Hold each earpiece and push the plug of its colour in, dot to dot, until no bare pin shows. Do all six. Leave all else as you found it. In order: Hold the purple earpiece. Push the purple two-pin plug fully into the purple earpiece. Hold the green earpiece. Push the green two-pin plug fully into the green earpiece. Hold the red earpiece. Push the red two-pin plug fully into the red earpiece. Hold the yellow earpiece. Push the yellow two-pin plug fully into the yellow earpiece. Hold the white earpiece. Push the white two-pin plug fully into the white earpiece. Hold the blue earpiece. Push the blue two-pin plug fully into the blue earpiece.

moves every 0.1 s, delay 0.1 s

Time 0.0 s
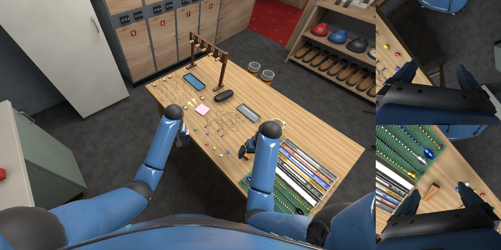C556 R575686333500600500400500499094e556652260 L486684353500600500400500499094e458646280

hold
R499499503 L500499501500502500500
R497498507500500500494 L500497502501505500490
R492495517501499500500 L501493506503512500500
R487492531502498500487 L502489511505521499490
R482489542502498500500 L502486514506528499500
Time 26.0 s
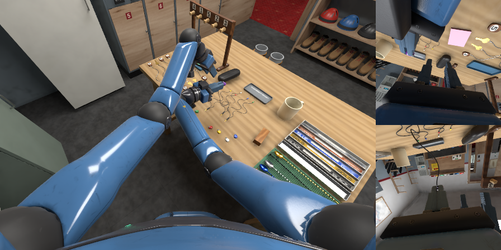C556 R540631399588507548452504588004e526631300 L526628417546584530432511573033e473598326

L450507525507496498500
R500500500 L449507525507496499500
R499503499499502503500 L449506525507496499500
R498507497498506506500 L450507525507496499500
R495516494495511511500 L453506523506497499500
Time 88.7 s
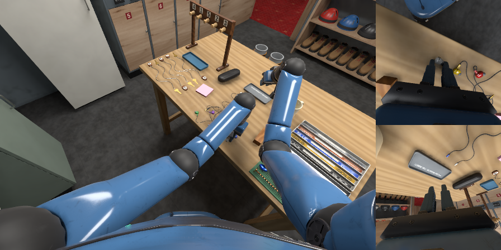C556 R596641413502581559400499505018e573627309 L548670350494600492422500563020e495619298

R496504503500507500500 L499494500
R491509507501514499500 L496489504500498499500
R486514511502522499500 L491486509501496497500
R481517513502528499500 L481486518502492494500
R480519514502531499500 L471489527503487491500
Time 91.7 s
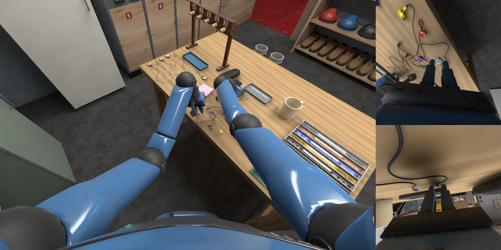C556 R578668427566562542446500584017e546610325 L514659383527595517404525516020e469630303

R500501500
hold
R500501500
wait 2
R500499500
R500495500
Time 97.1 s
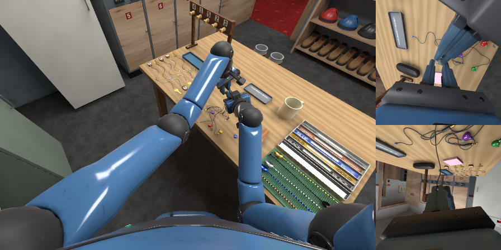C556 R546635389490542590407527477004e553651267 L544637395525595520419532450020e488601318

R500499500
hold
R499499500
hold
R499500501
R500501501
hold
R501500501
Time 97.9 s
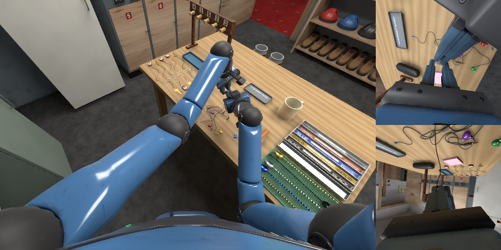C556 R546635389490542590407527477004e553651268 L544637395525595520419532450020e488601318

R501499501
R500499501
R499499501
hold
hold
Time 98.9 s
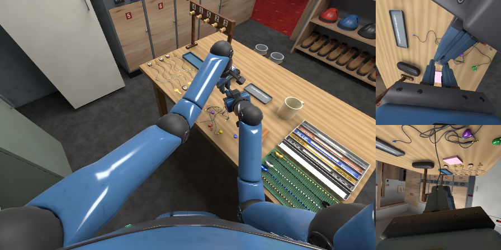C556 R546634390489541591407527476004e553651268 L543636396525594521420533450020e488601318

R496493509504499500500
R496494508504499501500
R497494507
hold
R498495506
R498496504
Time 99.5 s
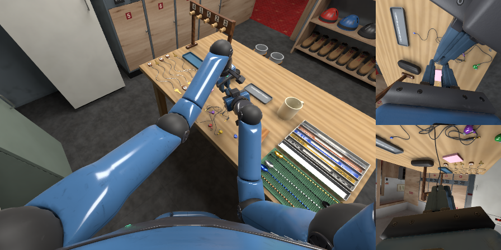C556 R546633392488539591407528476004e553651269 L543635397525594523420533450020e488601318

R499498502502500500500
R500500499500500500500
R501502496499501500500
R502502496499501500500
R502501497499501500500
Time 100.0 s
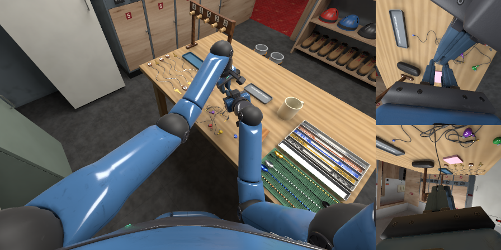C556 R546634390489541591407527477004e553651268 L543636396525595520419532450020e488601318

R501501498499500500500
hold
R500500499
hold
R500500499500500500510
R500499500500500500505
R501499500
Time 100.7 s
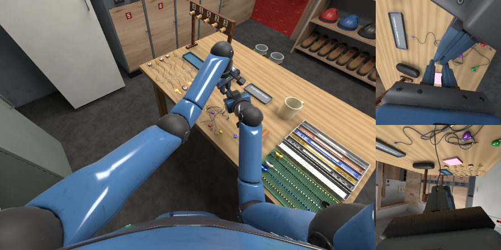C556 R546635389490542590407527477004e553651268 L544637395525595519419532450020e488601318

hold
R500499500
R500498498 L500500500500501500500
R501498496 L500500500499504500500
R505499491499501500500 L499502497498511499500
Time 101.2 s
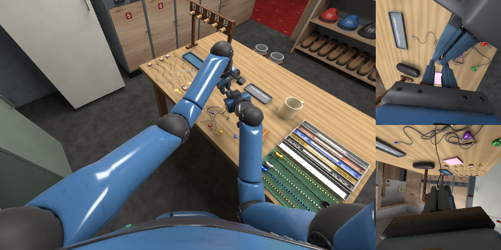C556 R547634389490542590407527477008e553651268 L544637395526595519419532451020e488601318

R510500485498502501500 L500505491497518499500
R521504481495503503500 L501510483495526499500
R531508479492505504503 L502513476494531499500
R539511480490506505500 L504517468495529502500
R542514483489507506505 L506521461496525505500
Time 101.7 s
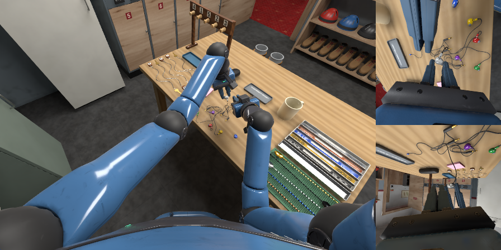C556 R556636381492548587405522480008e555652263 L544641389531595502406531483020e487599320

R545515492489507506500 L507525456497521508500
R546514501489506506506 L507527453499518510500
R545513510489506506500 L507528452500517510500
R544513515490508506500 L507527453501517510500
R543510517492512506500 L506524459502519510500
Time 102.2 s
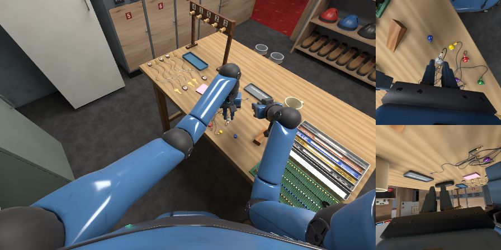C556 R580644379495564577401507488014e561650271 L548654365515598489404517521020e491611309

R539506517494517506504 L505521468502520510500
R533501515497521506500 L503519480502519508500
R527499513500522505500 L501517491502517505500
R517498509501517503500 L500515497502511502500
R508498505501510502500 L499513499501505501500
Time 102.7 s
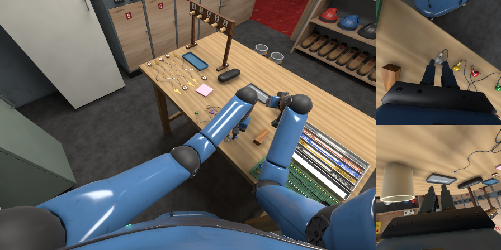C556 R600647387510571570402495519018e567645282 L550666350495599491416501553020e496617299

R503499502 L499509500
R501499500500501500500 L500504500500500500513
hold
hold
hold
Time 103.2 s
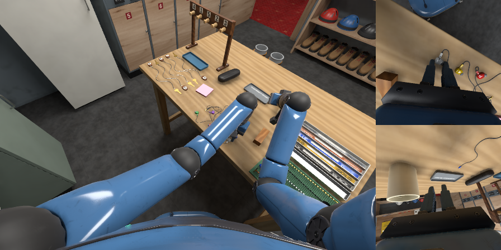C556 R602646389515571569404493528018e567645284 L550670350494600492418500557020e497617298

hold
hold
L500500500
R500500500
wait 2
L500498500
L500495500500501500500
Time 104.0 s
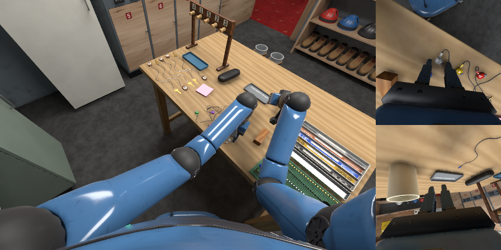C556 R602646389515571569404493528018e567645284 L550670350494600492418500557033e497617298

L501490500500503500500
L503486501500506500500
L507487502500513500500
L510491503500520500500
L513494504500526500500
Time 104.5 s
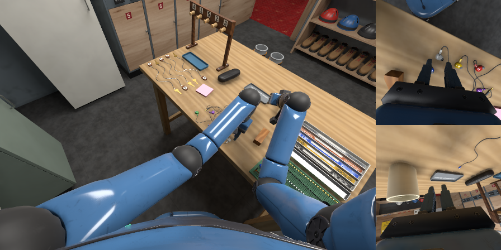C556 R602646389515571569404493528018e567645284 L551665351493600493425500566033e498615299

L515496504500529500500
L514497504500528500500
L511497504500524500500
L508498502500516500500
L505499501500509500500
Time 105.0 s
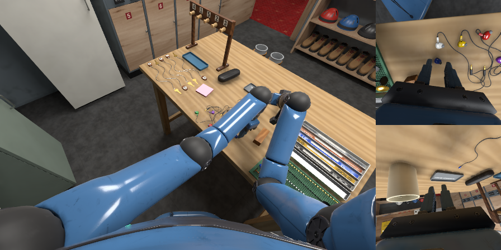C556 R602646389515571569404493528018e567645284 L558663353490599496465500594033e505605301

L502499500500504500500
hold
hold
hold
L500502501500497500500
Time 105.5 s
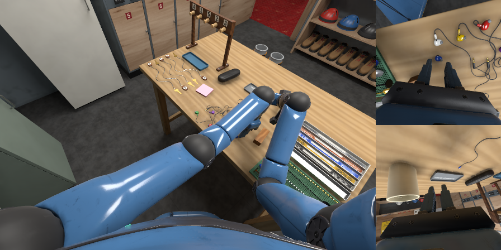C556 R602646389515571569404493528018e567645284 L560663353490599497473500596033e506603301

L500504501500493500500
L500508501500487500500
L500512501500483500500
L501513501500486499500
L501512501500491499500
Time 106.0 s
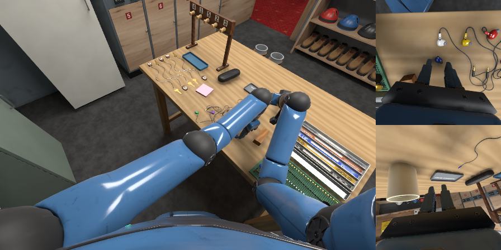C556 R602646389515571569404493528018e567645284 L560667354491599495454500589033e506601303

L500508500
L500504500
hold
hold
hold
L500500500500500500467
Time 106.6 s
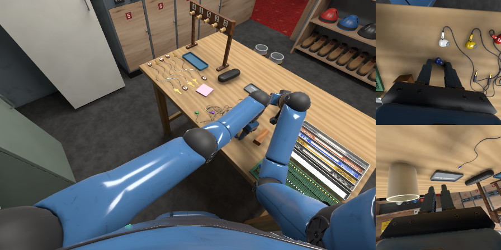C556 R602646389515571569404493528018e567645284 L560670354492600495449500586033e507599304

hold
hold
hold
hold
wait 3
R498501504 L500498500
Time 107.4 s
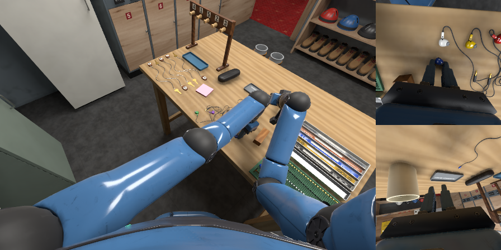C556 R602646389515571569404493528018e567645284 L560670354492600495449500586020e507599304

R496502509499500500500 L499494500
R493505519498502500500 L496489504502501498500
R490508528498504500500 L491486508504503494500
R487509528498508500500 L483487513505506490500
R487509522498512499500 L477489516506507487500
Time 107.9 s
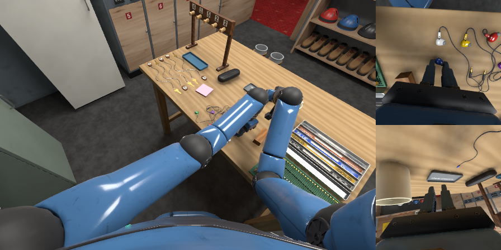C556 R599649397517572567405494531018e566642290 L558666356496600498451500587020e502607302

R486509520498515499500 L474491518507508484500
R484510521497521499500 L468491524509511479500
R481513522496527499500 L462490530510513475500
R480513522497527499500 L461490531509513474500
R482510520497524499500 L465491528507512476500
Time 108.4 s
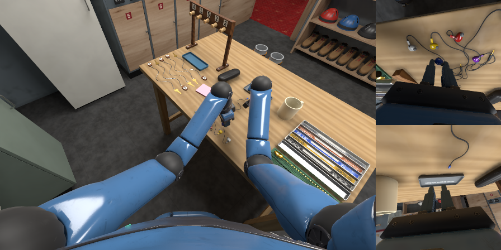C556 R591655409539575553422497562018e559635303 L543661368531595510468500595020e481628299

R488507512498517500500 L476493519505508484500
R494503506499509501500 L487496510503504491500
R499501501500504501500 L496498503
R501499499500501500500
L500499500500500500500
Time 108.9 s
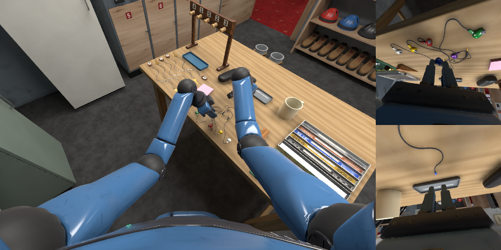C556 R586659415552577538442500581018e554625314 L532658376556582511481499598020e468633299

hold
L499500500
R500500500
R500501500501500499500
R500504499502500498500
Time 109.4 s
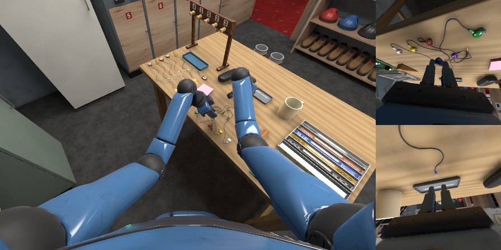C556 R586659415552576538441500581018e554625314 L532658376556582511481499598020e468633300

R500509499504500495500 L500500500
R499516500507499491500
R498519500507499490500
R498517499506499492500
R499511499504499495500
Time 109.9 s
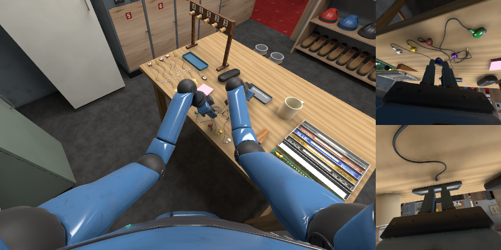C556 R585665415560566544441500581018e552630309 L532658376556582511481499598020e468633300

R500506499
R500501500
hold
hold
R500501500500501500482
hold
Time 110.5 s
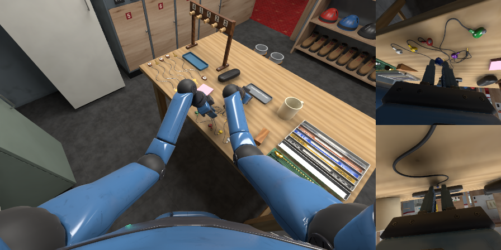C556 R585668415563562547440500580018e551631308 L532658376556582511481499598020e468633300

hold
hold
hold
hold
hold
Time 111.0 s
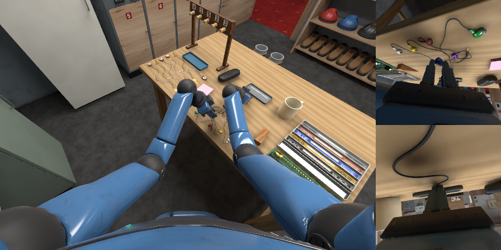C556 R585668415563562547441500581004e551631308 L532658377556582511481499598020e468633300

hold
R500499500 L500496503500498500500
R501495500 L500491508499495500500
R503486499500499500500 L499480516498489500500
R506478496501497499500 L498469524498483501500
R512472489503494497500 L498462530498478501500
R516469482505492495500 L498458533497476501500
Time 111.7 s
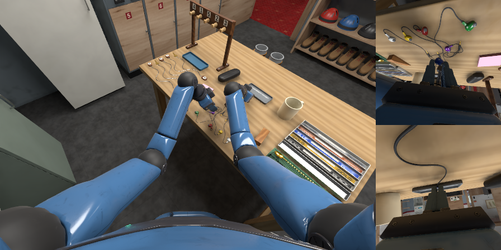C556 R586663414562561548439500579004e552632306 L531649383553583518466501594020e470629304

R508471475507492494500 L498456535497475500500
R496475469509493492500 L498456535497475500500
R481480465510494490500 L498457535497475500500
R470483462510496490500 L498457534497476499500
R466485461510496490500 L502463528497478499500
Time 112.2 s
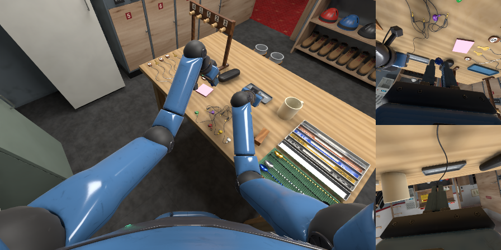C556 R586649400561546564428498570004e552645286 L530626403540585535427507568020e477612317

R465486460511496490500 L509473519498481499500
R465486460511496491500 L521491504498488500500
R467485462511496491500 L532508490498494500500
R473485469510497492500 L539519480497498501500
R480486479508498494500 L542525475497500501500
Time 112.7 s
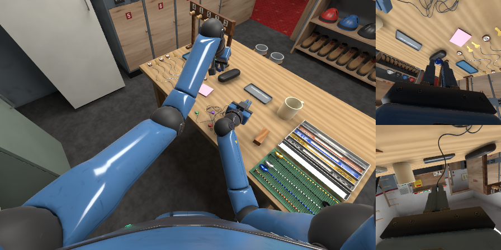C556 R568641379562522576423498564004e550652260 L538617409530586541411510543020e486598321

R492487493505499496500 L543526474497501501500
R501489504503499498500 L542526475
R504492507 L538523477498500500500
R503495505 L534521479497500500500
R502497502 L524513485
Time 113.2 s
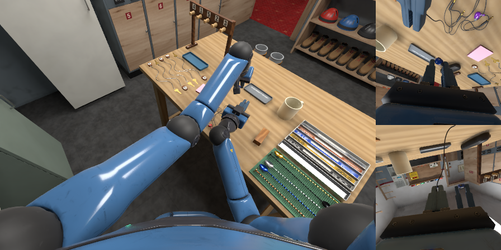C556 R564634375561511579421498561004e551653256 L560630396528589536410511543020e497598313

L512506492
L504503497
hold
L500499500
hold
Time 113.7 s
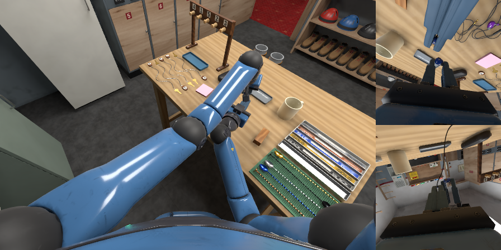C556 R565634376561511579421498561004e551653257 L568635392528589535410512543020e500597311

hold
hold
hold
L500499500
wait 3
R499501503500500499500
R499502508
R499503514499499499500
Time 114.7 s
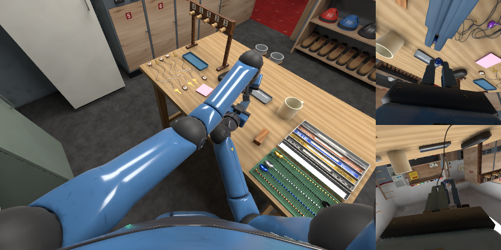C556 R564634376561511579421498561004e550653257 L568634392528589535410512543020e500597312

R498504519499499499500
R499504517499499499500
R500501513
R501499507
R501499502
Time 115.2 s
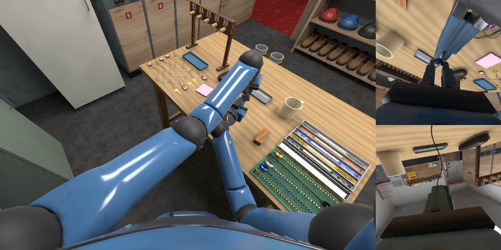C556 R564636384560511579420500560004e549652264 L568634392528589535410512543020e500597311

R501498501
R501498501
R501499501
R501499500
hold
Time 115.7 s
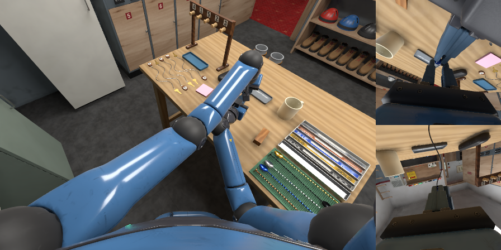C556 R565635385560511579420500560004e549652265 L568634392528589535410512543020e500597312

hold
R499499500
R499499501
R500500501
R501500501500500499500
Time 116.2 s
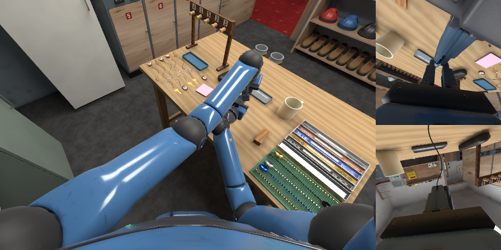C556 R565635386560511579420500560004e549651265 L568634392528589535410512543020e500597312

R501500500
R501500499
R501499500
R501498501
hold
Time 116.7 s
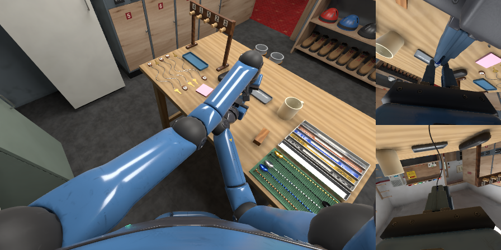C556 R565635386560511579420501560004e549652265 L568634392529589535410512543020e500597312

L499500499499500501500
hold
hold
R501498501
R502496503501500499500
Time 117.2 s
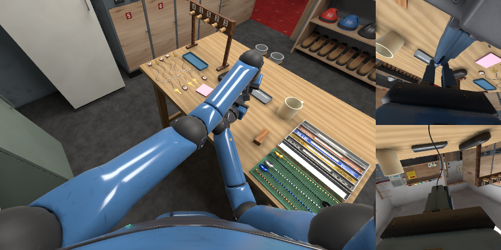C556 R565635386560511579420501560004e549651265 L568634392528590534410512543020e500596312

R503494504502500499500
R504492505503500498500
R505490506504500498500
R505490507504500498500
R505491506
